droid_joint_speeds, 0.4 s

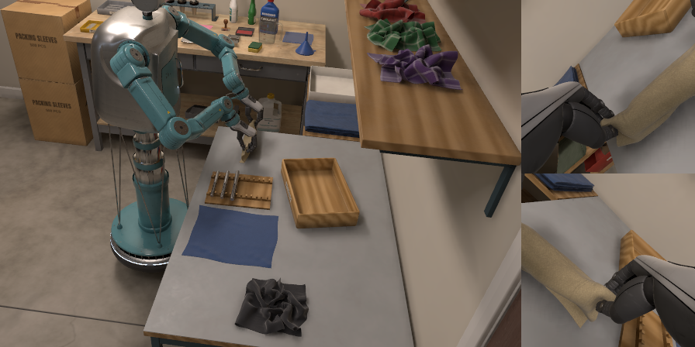R joints 50 30 -74 106 16 -80 73, 472 -98 871, 0 0 -100, 100 0 0, 2, tips 15 38 123, 21 55 125, 4 56 125. L joints 59 34 -86 107 20 -76 81, 472 113 871, 0 0 -100, -100 0 0, 0, tips 13 -42 122, 22 -54 126, 4 -46 122. Torso joints 365. Base. Camera 683 -1730 1960, -7 80 -59, 99 13 6

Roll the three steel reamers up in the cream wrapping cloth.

[-0.08, 0.02, -0.04, 0.06, -0.09, 0.00, 0.06, 1.00, 0.000, 0.000, 0.000, 0.000, 0.000, 0.000, 0.000, 0.000, 0.000, -0.05, 0.02, -0.07, 0.06, -0.09, -0.01, 0.09, 1.00, 0.000, 0.000, 0.000, 0.000, 0.000, 0.000, 0.000, 0.000, 0.000, 0.001, 0.000, 0.000, 0.000]
